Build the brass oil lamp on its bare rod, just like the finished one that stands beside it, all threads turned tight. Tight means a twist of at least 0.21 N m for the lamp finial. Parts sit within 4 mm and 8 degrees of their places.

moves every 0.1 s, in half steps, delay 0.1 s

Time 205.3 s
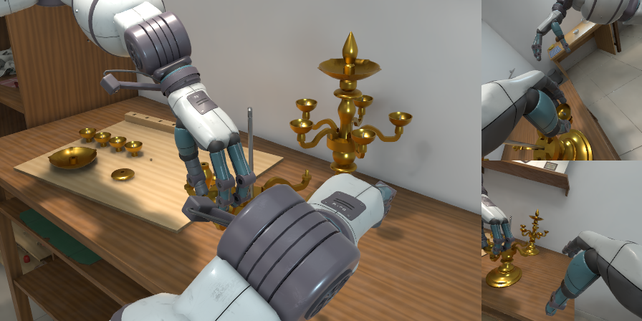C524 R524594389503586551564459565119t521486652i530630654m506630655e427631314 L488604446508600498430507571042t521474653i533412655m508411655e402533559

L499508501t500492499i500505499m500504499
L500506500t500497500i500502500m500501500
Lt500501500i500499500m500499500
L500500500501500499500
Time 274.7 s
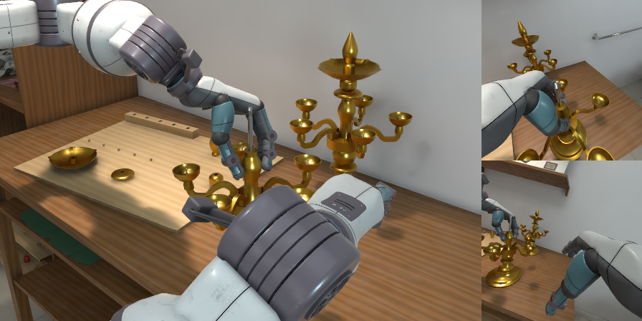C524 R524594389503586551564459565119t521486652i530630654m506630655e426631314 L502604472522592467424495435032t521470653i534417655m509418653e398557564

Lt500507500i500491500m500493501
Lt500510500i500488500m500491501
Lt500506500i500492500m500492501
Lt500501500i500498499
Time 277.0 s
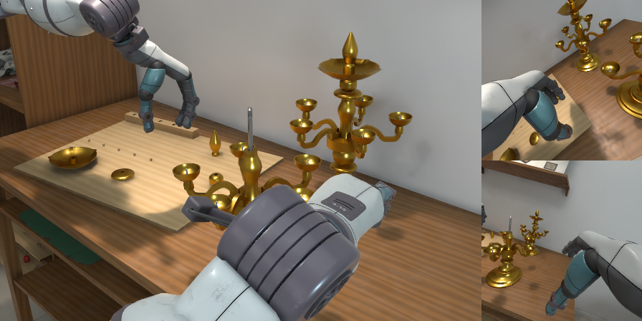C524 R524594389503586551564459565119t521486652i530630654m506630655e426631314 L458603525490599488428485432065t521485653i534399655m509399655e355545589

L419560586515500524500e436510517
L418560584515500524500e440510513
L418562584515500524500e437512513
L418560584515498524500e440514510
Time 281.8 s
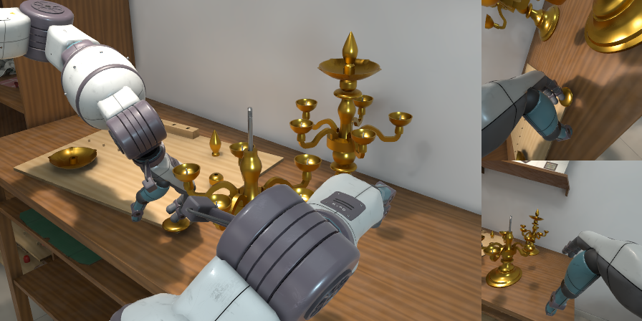C524 R524594389503586551564459565119t521486652i530630654m506630655e427631314 L452648510455586524421475443065t521485653i534399655m509399655e389565571

L506486503492512494500
L511492509485520484500i499500500
L512502513478530477500i498502500
L514508517472538471500e404504556
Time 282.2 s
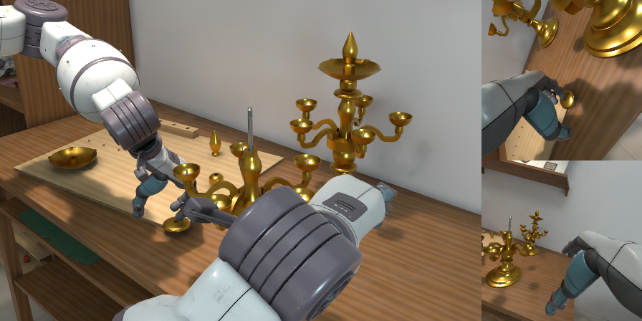C524 R524594389503586551564459565119t521486652i530630654m506630655e427631314 L454647510463590522415477453067t521485653i536396655m509399655e384564574

L515510516470542468500e390508556
L517510517470542465500i499501500e383516551
L518510516471540467500e387516544
L515514516472536471500
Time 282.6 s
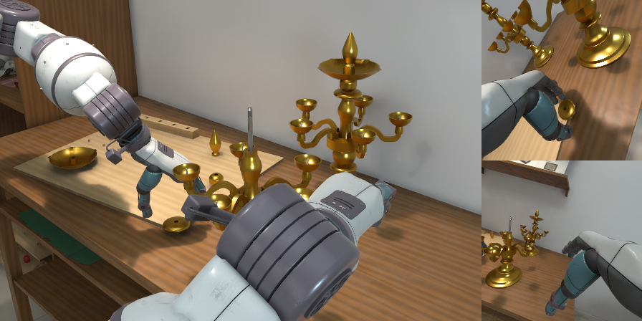C524 R524594389503586551564459565119t521486652i530630654m506630655e427631314 L458649513488599511402490483066t521485653i534398655m509399655e365566584

L511516512479526478500
L505524509488514487500
L503518503
L501510501
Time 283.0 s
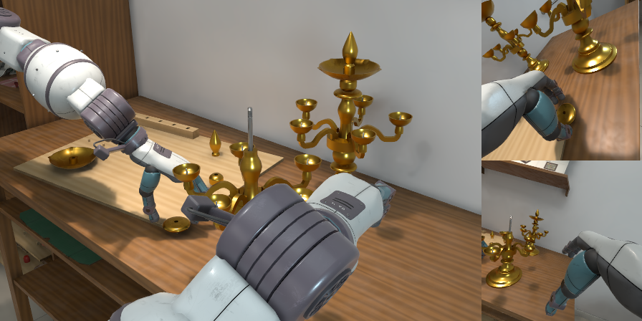C524 R524594389503586551564459565119t521486652i530630654m506630655e427631314 L461653514501600501400501499066t521485653i534399655m509399655e351569589

L500500500499500499500
hold
hold
L501510499500498500500
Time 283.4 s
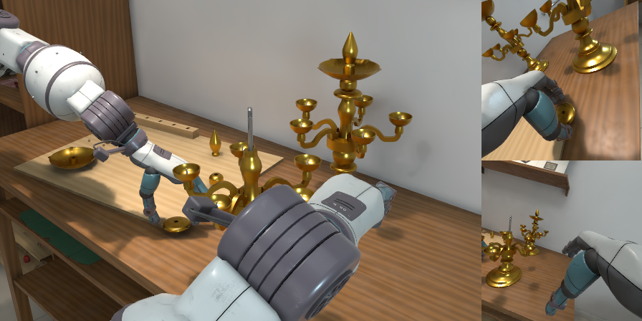C524 R524594389503586551564459565119t521486652i530630654m506630655e427631314 L461653514502600500400502499066t521485653i534399655m509399655e349570589

L503520497500496500500t501496500i500502500m500502500
L501524499499496499500t500498500i500501500
L501516501m500501500
L499508501501498499500t500495500i500502500m500503500
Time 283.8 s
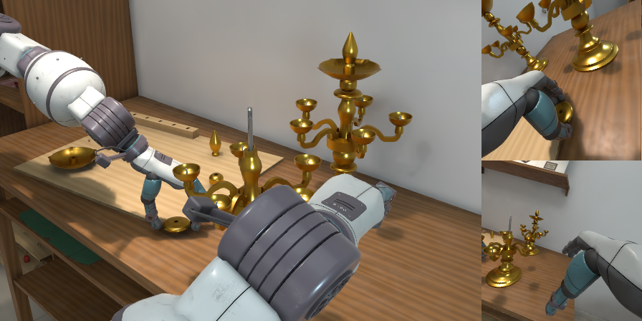C524 R524594389503586551564459565119t521486652i530630654m506630655e427631314 L461657514502600499400502497062t521483653i533400655m509401655e350572588

Lt500500501m501500500
Lt500501500
Lm500499500
Lt500498500i500502500m500502500
Lt500495500i500505500m500505500
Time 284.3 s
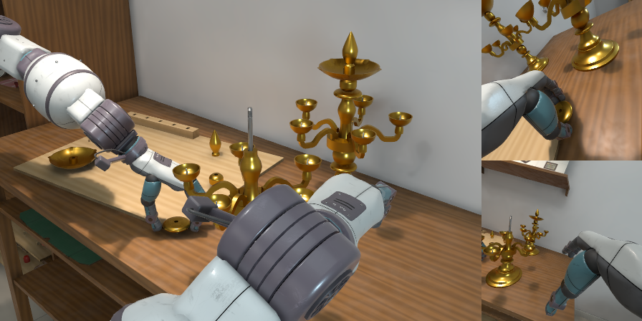C524 R524594389503586551564459565119t521486652i530630654m506630655e427631314 L461657514503600500400503496061t521483653i533401655m509401655e350573588

Li500505500m500505500
Lt500496500i500506500m500505500
Lt500500499i500501500m500501500
Lt500496499i500502499m500502499
Lt500495499
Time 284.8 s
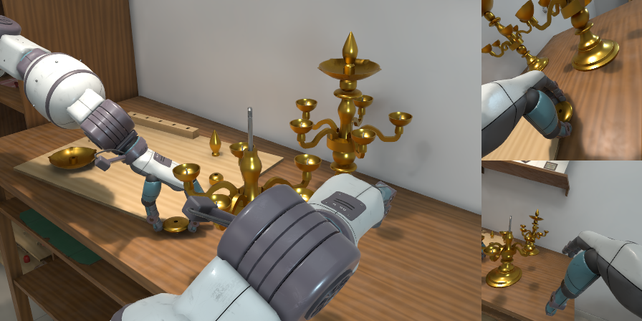C524 R524594389503586551564459565119t521486652i530630654m506630655e427631314 L461657514503600500400503496053t521480653i534406655m509406655e350573588

Lt500494500
Lm500502500
Li500502500
hold
L501496501
L501492501
L501482501
L500474503
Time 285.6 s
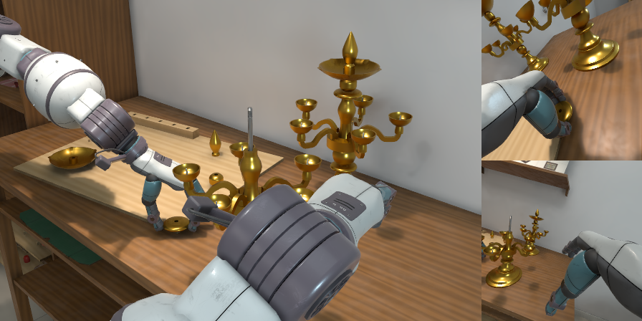C524 R524594389503586551564459565119t521486652i530630654m506630655e427631314 L461657514503600500400503496052t521478653i534406654m509405655e350573588

L502474517e493476507
L506478533
L509486544
L509490547
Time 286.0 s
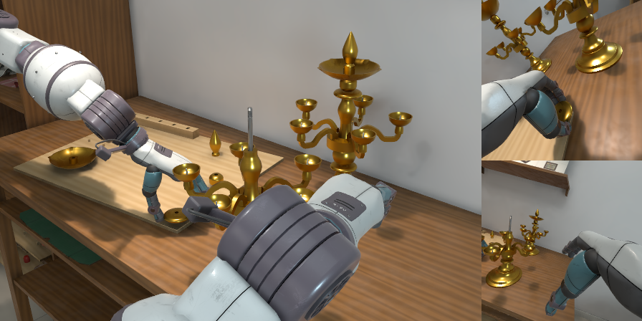C524 R524594389503586551564459565119t521486652i530630654m506630655e427631314 L462652518503600500400503496052t521478653i534406654m509405655e348569589

L508494543
L506496536
L504498518
L501498507
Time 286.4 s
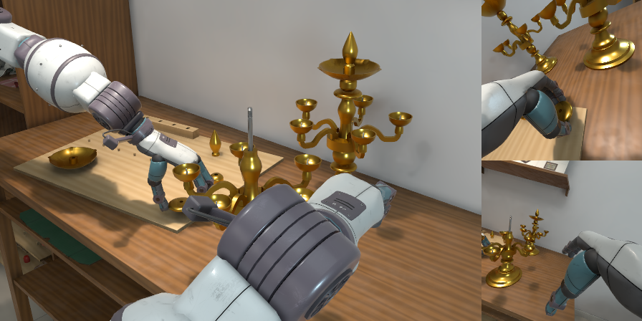C524 R524594389503586551564459565119t521486652i530630654m506630655e427631314 L463651526503600500400503496052t521478653i534406654m509405655e345567590

hold
hold
hold
L499482499
L500462497
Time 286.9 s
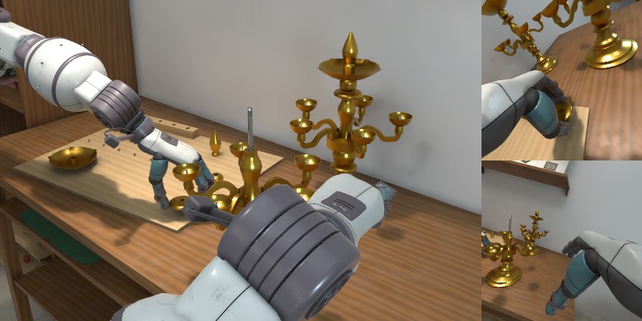C524 R524594389503586551564459565119t521486652i530630654m506630655e427631314 L464651527503600500400503496052t521478653i534406654m509405655e344567591

L507434490500498500500e506466503
L512418480e517456500
L519406474500496500500e526454498
L520406469e531456495
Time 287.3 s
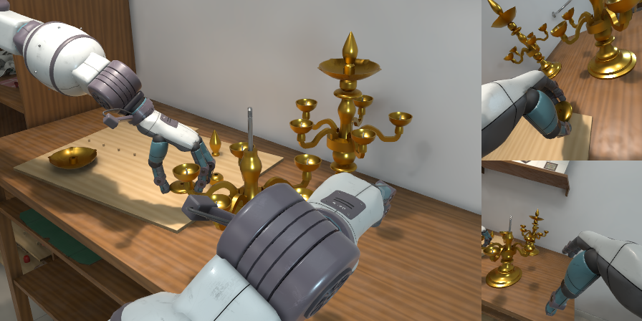C524 R524594389503586551564459565119t521486652i530630654m506630655e427631314 L465638525503600500400503495052t521478653i534406654m509405655e345562591

L522406465500496500500e536456494
L522408465500496500500e538456491
L525410462500496500500e546458487
L528410460501496501500e547456485
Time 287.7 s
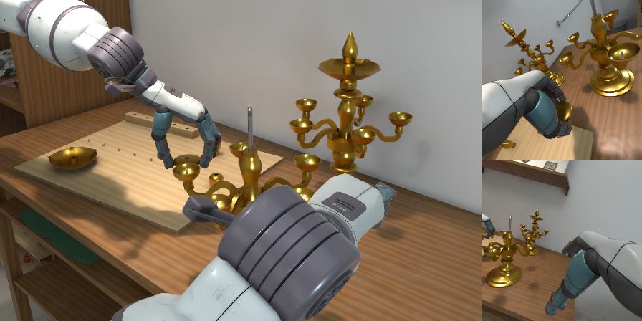C524 R524594389503586551564459565119t521486652i530630654m506630655e427631314 L470619518503600500400503492052t521478653i534406654m509405655e352553590

L532416453501496501500e554458481
L536416448501496499500e560456476
L535428444501496499500e564460472
L538426441501496499500e564456469
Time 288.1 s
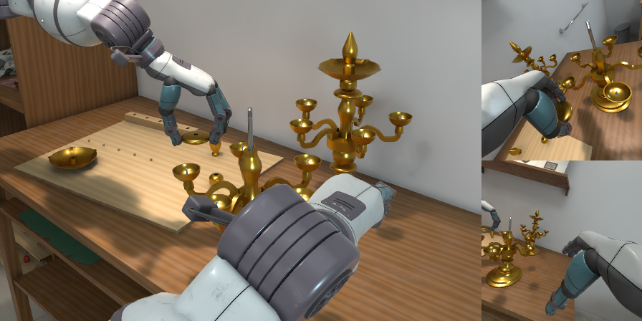C524 R524594389503586551564460565119t521486652i530630654m506630655e426631314 L476603508503600501401503490052t521478653i534406654m509405655e363545586

L541430439500496500500e570460463
L542434437500496500500e570458458
L542438434500496500500
L545434432501496499500
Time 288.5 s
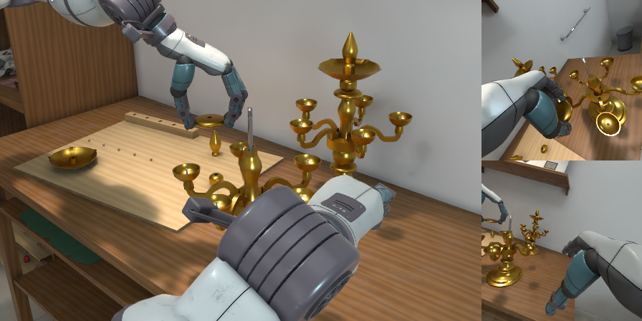C524 R524594389503586551564460565119t521486652i530630654m506630655e427631314 L484590496503600501401503487052t521478653i534406654m509405655e376537579

L544444430501496499500
L545442432501496499500e568462443
L545440432501496499500e562458443
L545442434501496499500t501496500i499502500m500503499e558460442
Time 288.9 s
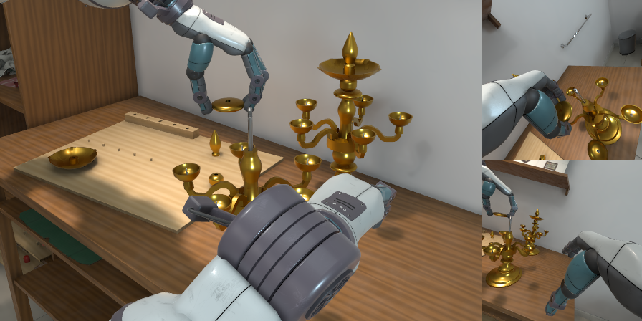C524 R524594389503586551564460565119t521486652i530630654m506630655e426631314 L494578483503600502401503484052t521478653i534406654m509405655e390529569

L539450440e551470446
L534464451501498499500e541474453
L519498471500498500500e526494472
L507516487e512504489
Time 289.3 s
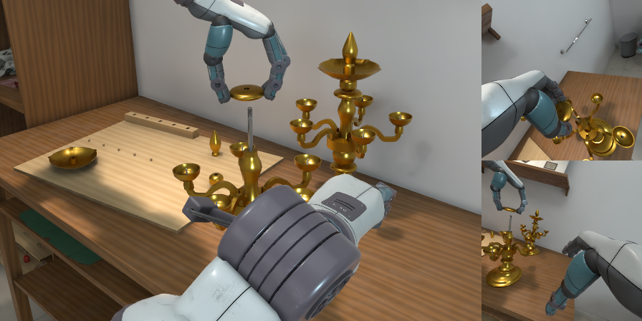C524 R524594389503586551564459565119t521486652i530630654m506630655e427631314 L501569471503600503402504482052t522479654i533406655m509406654e401523558

L500522500
L499512501
hold
hold
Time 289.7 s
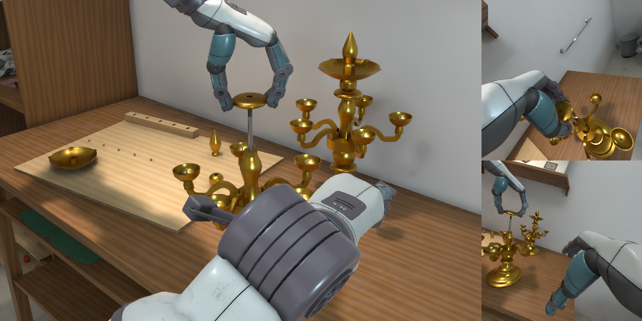C524 R524594389503586551564459565119t521486652i530630654m506630655e426631314 L502573471503600502402504481052t522479654i533406655m509406654e403524556

hold
L500498500
hold
L500498503496500501500
L501500504491500503500
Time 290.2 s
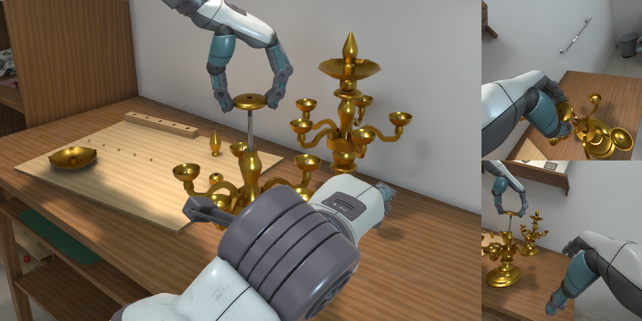C524 R524594389503586551564459565119t521486652i530630654m506630655e426631314 L502573471504600502402504481052t522479654i533406655m509406654e403524556

L504500504490500504500
hold
L501500501t499495499
L500504500
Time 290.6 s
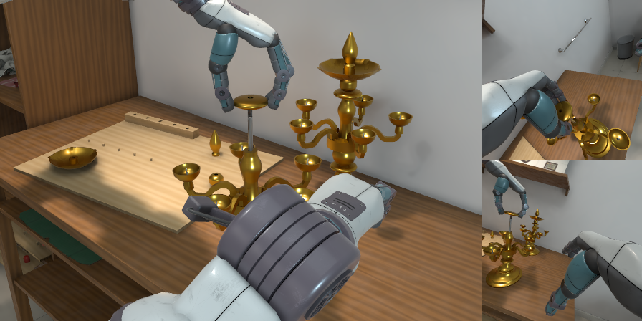C524 R524594389503586551564459565119t521486652i530630654m506630655e426631314 L502573471501600497402501481052t522479654i533406655m509406654e402526558

L499508499
L499508501
L499506501
hold
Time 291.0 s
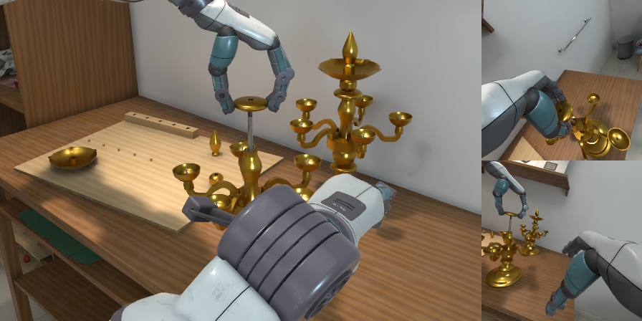C524 R524594389503586551564459565119t521486652i530630654m506630655e426631314 L502574471502600497402501481052t521478653i533407655m509406654e402527558

hold
L500500500
hold
hold
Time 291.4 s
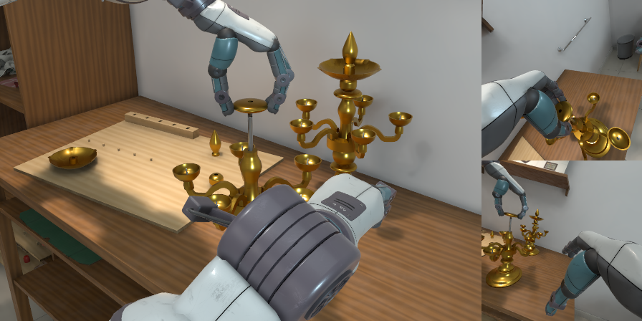C524 R524594389503586551564459565119t521486652i530630654m506630655e426631314 L502575471502600497402501481052t521479653i533407655m509406654e402527558

hold
L500504500501500499500
L500510500
L499514499503500497500
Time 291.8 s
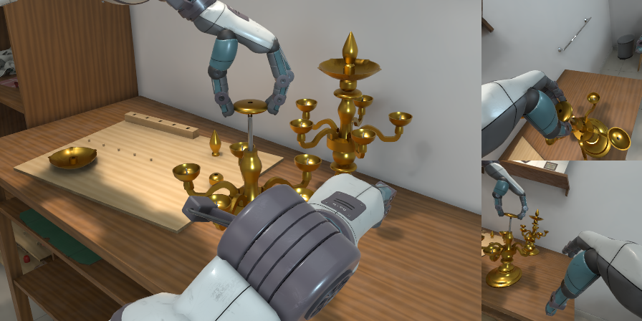C524 R524594389503586551564459565119t521486652i530630654m506630655e426631314 L502576471502600498402502481052t521479653i533407655m509406654e402527558

L500514500
hold
L500504503
L499500501
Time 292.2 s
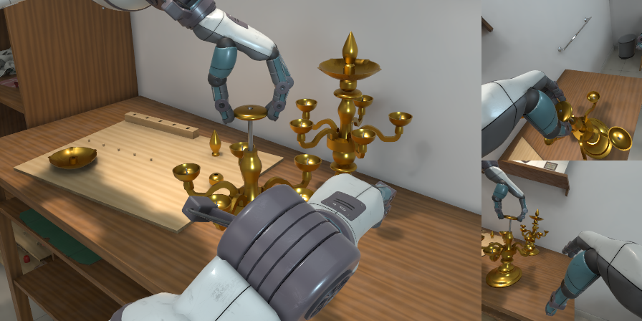C524 R524594389503586551564459565119t521486652i530630654m506630655e426631314 L502578471503600499402503481052t521479653i533407655m509406654e402529558

L497502500
hold
L500500497
L503500497
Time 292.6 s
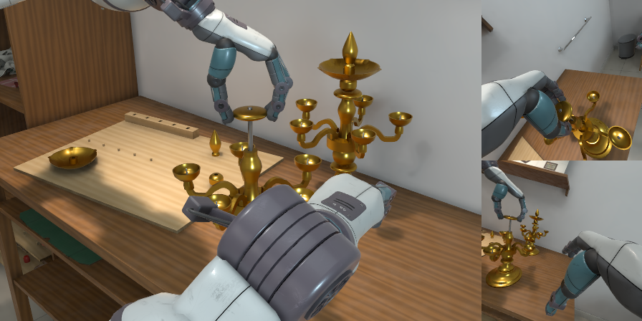C524 R524594389503586551564459565119t521486652i530630654m506630655e426631314 L502579471503600499402503481052t521478653i533407655m509406654e402529558

L504498499
L501498501
L500498503
L500500503
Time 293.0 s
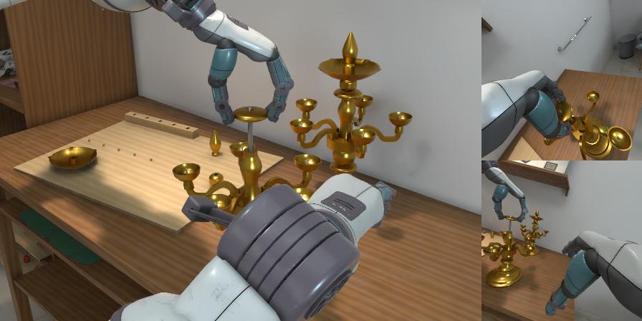C524 R524594389503586551564459565119t521486652i530630654m506630655e426631314 L502579471503600499402503481052t521479653i533407655m509406654e402529558

L500502500
L499504499e499496501
L500508500e499496501
hold
